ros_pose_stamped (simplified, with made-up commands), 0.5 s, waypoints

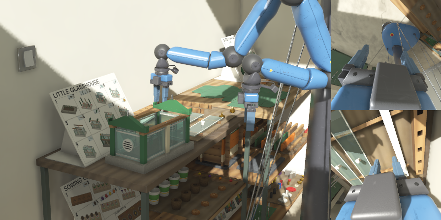R 581 -220 110, 3 5 -100, 85 -53 0, 36. L 212 251 155, 0 0 -100, 0 -100 0, 94. Base. Camera 384 2105 734, 7 -96 -28, -100 -8 1
right_pose: {position: {x: 0.5807, y: -0.2200, z: 0.1105}, orientation: {x: -0.875, y: -0.484, z: -0.023, w: 0.014}}
right_gripper: {position: 0.0361}
left_pose: {position: {x: 0.2116, y: 0.2511, z: 0.1555}, orientation: {x: 1.000, y: -0.001, z: 0.000, w: 0.000}}
left_gripper: {position: 0.0940}
base: {forward: 0.0000, left: 0.0000, turn_left: 0.000}

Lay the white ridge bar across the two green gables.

right_pose: {position: {x: 0.6044, y: -0.2943, z: 0.0747}, orientation: {x: -0.810, y: -0.587, z: -0.002, w: -0.004}}
left_pose: {position: {x: 0.2115, y: 0.2513, z: 0.1554}, orientation: {x: 1.000, y: -0.001, z: 0.000, w: 0.000}}
base: {forward: -0.0001, left: -0.0001, turn_left: 0.000}
